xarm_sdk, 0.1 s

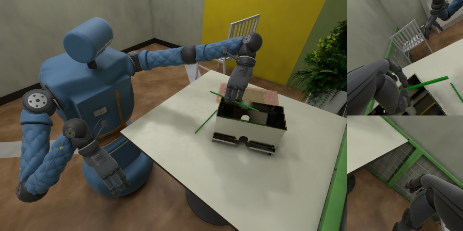R 558 -207 39, 0 0 -100, 100 0 0, 96, tips 17 -13 122, 29 106 123, 6 107 125, -18 107 121. L 734 256 201, 2 -9 -100, -29 95 -9, 0, tips 17 -37 107, 24 -52 109, 6 -44 65, -13 -42 59. Camera 946 -287 631, -51 53 -68, 74 67 -3
right.set_servo_cartesian([557.8, -207.1, 39.0, -180.0, 0.0, 90.1])
right.set_gripper_position(850)
right.move_thumb(16.8, -12.7, 121.9)
right.move_index(29.1, 106.0, 123.5)
right.move_middle(5.6, 107.0, 124.6)
right.move_ring(-18.0, 106.8, 121.1)
left.set_servo_cartesian([733.9, 256.0, 200.5, -174.8, -0.3, -163.0])
left.set_gripper_position(0)
left.move_thumb(17.2, -36.7, 107.0)
left.move_index(24.4, -52.2, 108.9)
left.move_middle(5.6, -43.9, 65.3)
left.move_ring(-13.4, -41.5, 58.6)

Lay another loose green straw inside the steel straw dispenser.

left.set_servo_cartesian([754.9, 268.1, 198.4, -173.2, 0.0, -154.0])
left.move_thumb(18.1, -38.6, 106.2)
left.move_index(24.5, -49.0, 107.5)
left.move_middle(5.6, -43.9, 65.2)
left.move_ring(-13.2, -41.1, 58.8)
